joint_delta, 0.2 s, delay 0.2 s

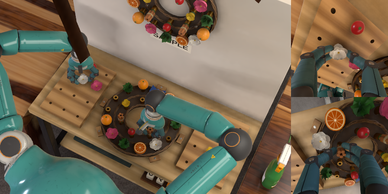R joints 134 58 -96 118 105 -70 3, 428 -66 874, 1 6 -100, 17 98 6, 10, tips 0 -13 144, 12 13 145, -12 14 145. L joints 135 79 -111 106 -73 72 -12, 510 268 864, 0 0 -100, 50 -86 0, 31, tips 0 23 145, 12 -25 147, -12 -24 146. Torso joints 366. Base. Camera -285 -397 2428, 46 23 -86, 47 -88 2

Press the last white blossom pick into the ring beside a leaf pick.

R501499502499505494501490t500500499i500499500m500499500 L510505506500506514498485t500491497i500509497m500508498
